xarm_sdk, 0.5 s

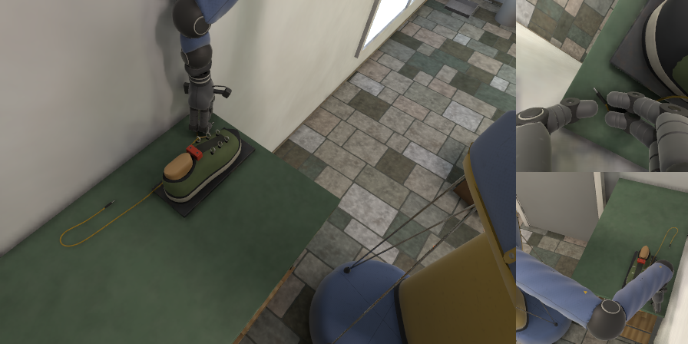R 737 -462 9, 0 1 -100, 14 99 1, 10, tips 0 -17 159, 15 16 160, -15 15 160. Base. Camera 585 218 792, -2 -54 -84, -100 -4 5
arm.set_servo_cartesian([737.2, -461.6, 8.5, 179.7, 0.1, 172.0])
arm.set_gripper_position(57)
arm.move_thumb(0.0, -17.1, 158.6)
arm.move_index(15.2, 15.8, 160.1)
arm.move_middle(-15.2, 15.4, 159.5)
base.move(0.0, 0.0, 0.0)

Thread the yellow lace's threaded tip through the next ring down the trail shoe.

arm.set_servo_cartesian([743.8, -453.9, 18.8, 179.6, 0.1, 177.4])
arm.set_gripper_position(60)
arm.move_thumb(0.0, -17.3, 158.7)
arm.move_index(15.2, 15.9, 160.0)
arm.move_middle(-15.2, 15.3, 159.1)
